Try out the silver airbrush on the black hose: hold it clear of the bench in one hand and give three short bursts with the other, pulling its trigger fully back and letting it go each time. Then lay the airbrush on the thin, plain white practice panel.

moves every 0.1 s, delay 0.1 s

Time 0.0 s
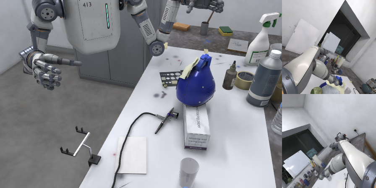C538 R449586388597505476479471407096t515488623i521606624m504606625r487607622l472604602e381633469 L560570472492519402405528513096t515512623i521394624m504394625r487393622l472396602e518632516

hold
Rm500498500
Ri498500500m500481499r500489501l500498501
Ri496500500m500456485r500458494l502476507
Ri495500500m502446462r502437467l506446496
Rm502461457r503451448l507440468
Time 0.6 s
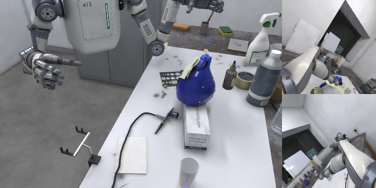C538 R449586388597505476479471407091t515488623i519605624m504582622r487588622l472596606e381633469 L560570472492519402405528513096t515512623i521394624m504394625r487393622l472396602e518632516

Ri498500500m502484471l505464455
Rl501491466
Rm500499494l500501485
Rm500500495r500501495
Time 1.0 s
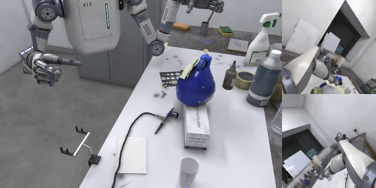C538 R449586388597505476479471407071t515488623i515605624m506544579r490539571l479538565e381633469 L560570472492519402405528513096t515512623i521394624m504394625r487393622l472396602e518632516

Rl500500497 Lt507496501i500497499m500499500
Lt537474501i501491496m500491499r500496499
Lt557443487i503475486m500478495r499487495l497496497
Lt548419466i505470479m500462483r497472485l494491493
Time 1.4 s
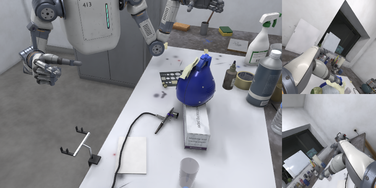C538 R449586388597505476479471407072t515488623i515606624m506544574r490540566l478539560e381633469 L560570472492519402405528513096t529505625i521391623m504391625r487392621l472396602e518632516

Lt508414454i504473478m500466480r496470480l490484486
Lt485441465i503485485m500479484l491484485
Li501495495r498491492l495493493
Lt488492497i499501501m500499499l498498497
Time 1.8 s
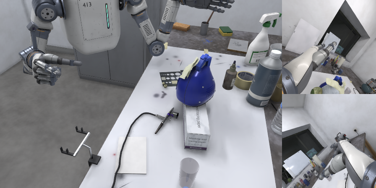C538 R449586388597505476479471407072t515488623i515606624m506544574r490540566l478539559e381633469 L560570472492519402405528513037t570407579i526361602m504350605r484359602l463382592e518632516

Lt495506506i493524518m500522515r500510509l499502501
Lt492521512i491558527m500575518r502553522l502523513
Lt484535511i493577518m502600483r506592498l510562506
Lt472543500i497559504m503575454r507584457l515574475
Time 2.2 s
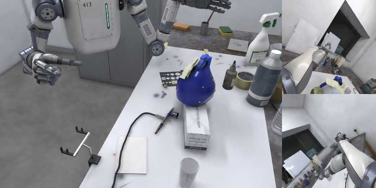C538 R449586388597505476479471407072t515488623i515606624m506544574r490540566l478539559e381633469 L560570472492519402405528513008t555407584i519388622m504381623r483377614l462388597e518632516

Lt473535493m503530456r504544450l511548455
Lt483521494i501510498l507515468
Lt491507496i500502499r500501492l503501489
Lt496502497i500503499r500500495l501500495
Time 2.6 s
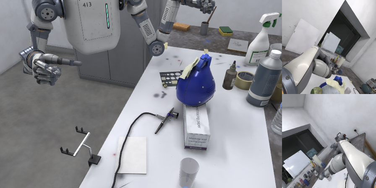C538 R449586388597505476479471407072t515488623i515606624m506544574r490540566l478539559e381633469 L560570472492519402405528513000t527453585i517449625m506456576r490460571l477462564e518632516

R501499500 Lt498502499i500502500l500499496
R503497501501498497500 Lt498502499i500502500
R507492503502495492500 Li500501500
R512487506504492487500e502500493
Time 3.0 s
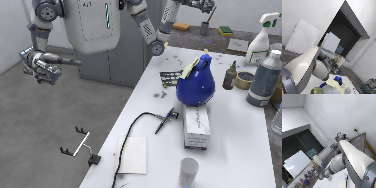C538 R449585388597503477479471406072t515488623i515606624m506544574r490540566l478539559e381633468 L560570472492519402405528513000t522455581i517451625m506456575r490460566l477461560e518632516

R517481508506489482500e503500489
R519477510509486478500e505500486
R520473512512482474500e507500484
R521469514514478471500e508499481
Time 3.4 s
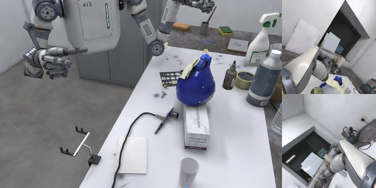C538 R456576392598479492489484402072t515488623i515606624m506544574r490540566l478539559e383633464 L560570472492519402405528513000t521456581i517453624m506456575r490460566l477461559e518632516

R520467514517475469500e508498478
R518468514520472468500e508497477
R517469513524468467500e509496475
R517472510528465468500e510494474
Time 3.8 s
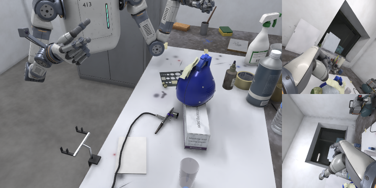C538 R464560399576436514524507403072t515488623i515606624m506544574r490540566l478539559e387632455 L560570472492519402405528513000t521456581i517453624m506456575r490460566l477461559e518632516

R518476506531463469500e510492473
R519481502533462472500e510489472
R521488498536461475500e510488472
R525495495539460477500e510486472
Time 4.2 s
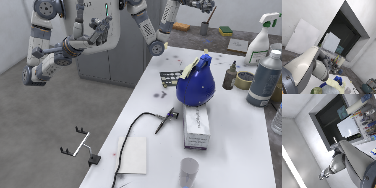C538 R470548402530405506577520439072t515488623i515606624m506544574r490540566l478539559e392629443 L560570472492519402405528513000t521456581i517453624m506456575r490460566l477461559e518632516

R529504492541461480500e509484473
R533512490542462483500e508482473
R535519489542466486500e507480475
R535526489543470489500e507479476
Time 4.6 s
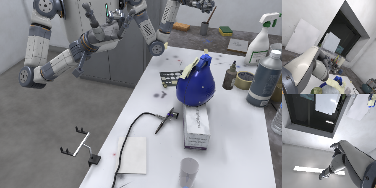C538 R482549397510410457600509504072t515488623i515606624m506544574r490540566l478539559e396623431 L560570472492519402405528513000t521456581i517453624m506456575r490460566l477461559e518632516

R533533489543474491500e506479478
R531538489543479493500e505478479
R526540489540484494500e504478482
R520542489538489495500e503479484
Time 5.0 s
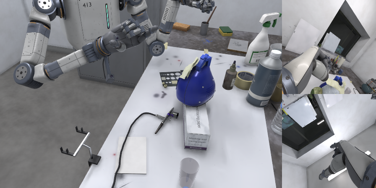C538 R497564391524451416590478539072t515488623i515606624m506544574r490540566l478539559e399614421 L560570472492519402405528513000t521456581i517453624m506456575r490460566l477461559e518632516

R514543487536493496500e502479485
R508541487533497497500e501480487
R503538488529500497500e501482489
R499533489524502498500e501484491
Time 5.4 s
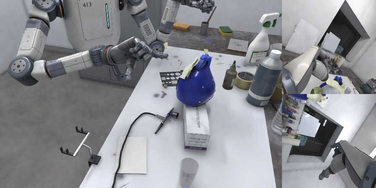C538 R504585385533498406583453530072t515488623i515606624m506544574r490540566l478539559e401605415 L560570472492519402405528513000t521456581i517453624m506456575r490460566l477461559e518632516

R496529489521504498500e500486493
R495524490517505498500e501487494
R495519491513504498500e500490496
R495514493509504499500e500493497
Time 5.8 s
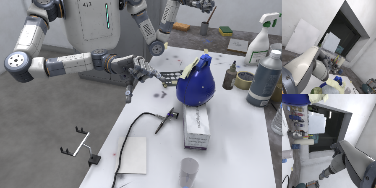C538 R503599380528527408583444509072t515488623i515606624m506544574r490540566l478539559e401599412 L560570472492519402405528513000t521456581i517453624m506456575r490460566l477461559e518632516

R496508496506503499500e500496498
hold
R500500500
R500500500
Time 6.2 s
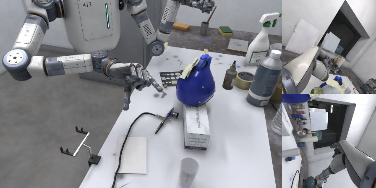C538 R501604378525536410582442500072t515488623i515606624m506544574r490540566l478539559e401597411 L560570472492519402405528513000t521456581i517453624m506456575r490460566l477461559e518632516

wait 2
R501503502502500500500t500511502i500489502 L498501497501502499500
R502506505505500500500 L495501494502505498500
R503510509510500500500t500512500i500487499 L491503489503508496500
R504514512513500501500t500509496i500489492 L488504484504511494500
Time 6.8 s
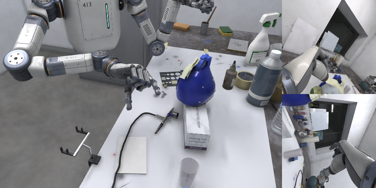C538 R502606380525541412582442497056t515498625i515595626m506544574r490540566l478539559e401597411 L558570471488521403406530518000t521456581i517453624m506456575r490460566l477461559e518632516

R506518515515500501500t500509492i500488486 L486504481505514493500
R506520516517500500500t501512484i501489485 L484504480505515492500
R506520515518500500500t500510486i501490490 L483505480505515492500
R505521515518500500500t500511490i501490496e507501500 L483505479506515492500
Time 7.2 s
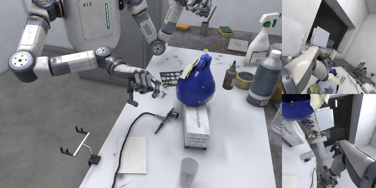C538 R504614386525560424582445483032t516513613i516577610m506544574r490540566l478539559e404599412 L551572463471530409416538539000t521456581i517453624m506456575r490460566l477461559e520631517

R505521515518500500500t501511496i501494499 L484505479506515492500
R506520516518500500500t501506499i501495500 L483504478506515492500
R506520515517500500500i500497500 L483504479505515492500
R506521515517500500500 L484505479505515492500e512492492
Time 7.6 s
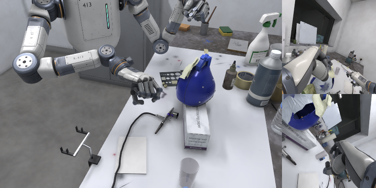C538 R506624394524579443582452469018t517523606i517569608m506544574r490540566l478539559e407601412 L543575453456542421432542560000t521456581i517453624m506456575r490460566l477461559e524629516

R506522515518500501500t500501500 L484505478506515492500e513490491
R505521514517499501500t500503500i500499500 L483504478506515492500
R505521515518499500500t500502499i501496499 L483504478505515492500
R506521514518500500500t500502500i500499500 L483504479505515492500
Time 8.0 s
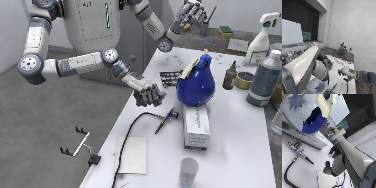C538 R509634401524591466583463458015t517525607i517567608m506543574r490540566l478539559e409603414 L535578444445555437454543578000t521456581i517453624m506456575r490460566l477461559e530625513

R510522512516501502500t500503499i500497499m500500499r500500499 L482504478505515492500
R514524509514500504500t501501500i500501500m500500501r500501500 L482504478505515492500
R519525504511500507500m500500501r500500501 L483505478506515492500
R522523500508500509500r500500501 L483505479506514492500
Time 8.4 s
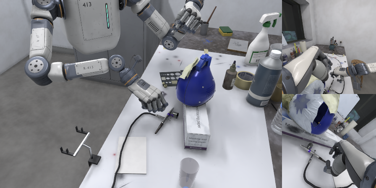C538 R514644407519597488584477451012t517527606i518566607m506543574r490540566l478539559e414605415 L527580435440566456479540589000t521456581i517453624m506456575r490460566l477461559e536619507

R519517499505500508500 L484504480505513493500
R513512499503500505500 L485503481504512494500
R506506499501500502500 L488502486503509496500
L493502492502506497500
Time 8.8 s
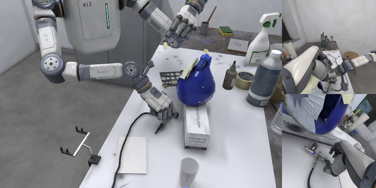C538 R520652407509599495586490450013t518527606i518567607m506543575r490540567l478539559e426605418 L520582427440575474501534594000t521456581i517453624m506456575r490460566l477461559e540612498

L497501497
L499500499
hold
L500500500
R500501500
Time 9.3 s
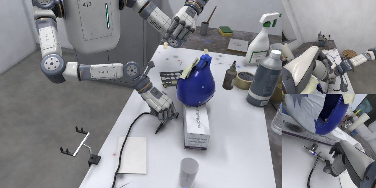C538 R520652407509599495586490450013t518527606i518567607m506543575r490540567l478539559e426605418 L519583426441577477506533594000t521456581i517453624m506456575r490460566l477461559e541610496

R500506499
R501512499500501501500
R501515499e503502502
R501515500
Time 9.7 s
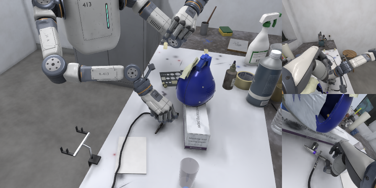C538 R521655406508600495585490449013t518527606i518567607m506543575r490540567l478539559e427605418 L519583426441577477505533594000t521456581i517453624m506456575r490460566l477461559e541610496

R500514499
R500513500
R500511500
R500510500
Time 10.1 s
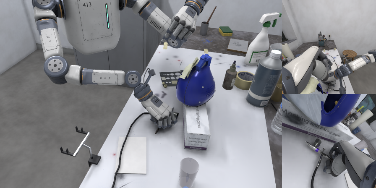C538 R521661406508600495585490449013t518527606i518567607m506543575r490540567l478539559e427607420 L519583426441577477505533594000t521456581i517453624m506456575r490460566l477461559e541610496

R499507500
R499506500500501500500t500504501i500495500
hold
Ri500495500
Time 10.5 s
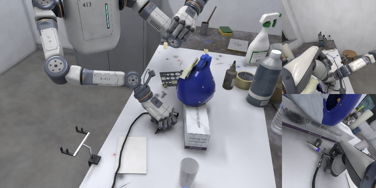C538 R521662406509599495585490448010t517529605i518564608m506543575r490540567l478539559e428608420 L519582426441577476505533594000t521456581i517453624m506456575r490460566l477461559e541610496

Ri501495500
Rt501502501i501495500
Rt501502502i501495500
Rt500503502i500495500
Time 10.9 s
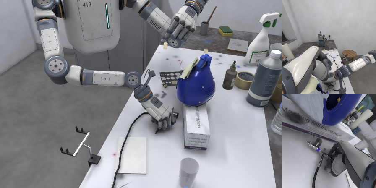C538 R521662406509599495585490448004t517532605i519558608m506543575r490540567l478539559e428608420 L519582426441577476505533594000t521456581i517453624m506456575r490460566l477461559e541610496

Rt501499502i500499500
Rt501502500i500498498m500500498r500500498
Rt501505498i501495496m500500497r500500497l501501497
Rt501506498i501493496m500500497r500500497
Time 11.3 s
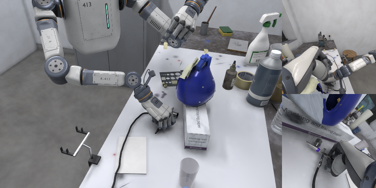C538 R521662406509599495585490448002t517534605i518557608m506543573r490540565l478539559e428608420 L519582426441577476505533594000t521456581i517453624m506456575r490460566l477461559e541610496

Rt501504499m500500497r500500497
Rt501505499i502492497m500500497r500500497l501500498
Rm500500497r500500497l500500498
Ri501492497m500500497r500500497l500500498
Ri500491496m500500497r500500497l500500498
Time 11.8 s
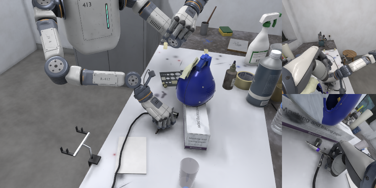C538 R521662406509599495585489448000t518535604i520557608m506544569r490540561l479540555e427608420 L519582426441577476505533594000t521456581i517453624m506456575r490460566l477461559e541610496

R499502500t501509496i502488493m500500497l500501498
R499497500t502511495i503487492m500500497r500501498l500501498
R499490499t502512495i503486492
R499483498m500501498r499501499l500501499
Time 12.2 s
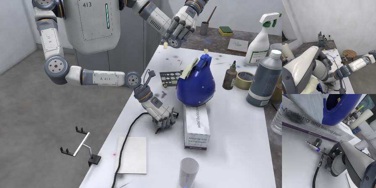C538 R521661406509599495585490448000t517535605i519557607m506544565r491540558l479540553e427608420 L519583426441577477505533594000t521456581i517453624m506456575r490460566l477461559e541610496

R498481498t501512494r499501499l500501499
R497482498
R498488499
Rr500501499
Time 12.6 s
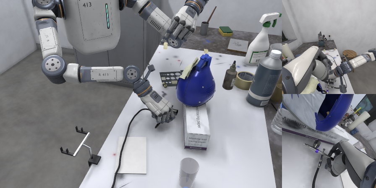C538 R520654406509599495585490448000t517535605i519556608m506545563r490542557l478542551e426605418 L519582426441577476505533594000t521456581i517453624m506456575r490460566l477461559e541610496

hold
hold
R497497500498500498500t502515492i503484490r500501500
R494493500496499496500t503518489i504481487
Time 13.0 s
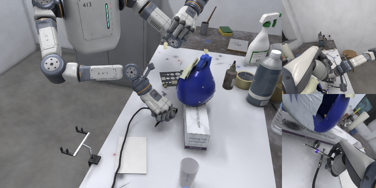C538 R520653405509599495585490448000t517535605i519556608m506545563r490542556l478542551e426605418 L519583426441577476505533594000t521456581i517453624m506456575r490460566l477461559e541610496

R490489499494499493500t503519488i504481486
R487486499491499490500t503520488i504480486
R486484500490499489500e472505499
R485484500490499488500e472505500
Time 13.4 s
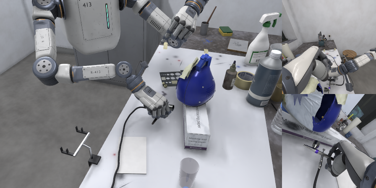C538 R516648405519597485584476451000t517536605i519556608m506545563r490543556l478542551e418607417 L519583426440577477505533594000t521456581i517453624m506456575r490460566l477461559e541610496

R485484500490499488500
R485484500490499489500
R486483499489499489500
R485484499489500488500
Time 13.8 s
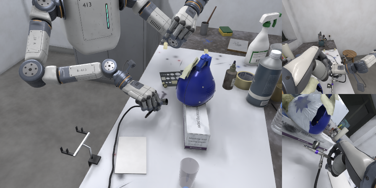C538 R510641404536589471578455457000t516536605i519556608m506545563r490543556l478542551e405610418 L519583426440577477505533594000t521456581i517453624m506456575r490460566l477461559e541610496

R485484499490500488500 L499502498500502499500
R486485499490499489500 L498505495501505498500
R486485499490499489500 L496509492502509497500
R486484500490499488500 L495512489502512496500
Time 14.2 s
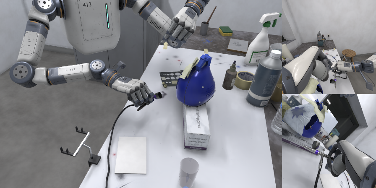C538 R504633403551575458569435467000t516536605i519556608m506545563r490543556l478542551e394614423 L519584425441578479509532594000t521456581i517453624m506456575r490460566l477461559e541610494

R486484499489499488500 L494515486503515496500
R486485498489499489500e482507516 L493516485503516495500
R486485499489499489500e483507516 L493516485503516495500
R486484499489499488500e485509519 L492517485503516495500
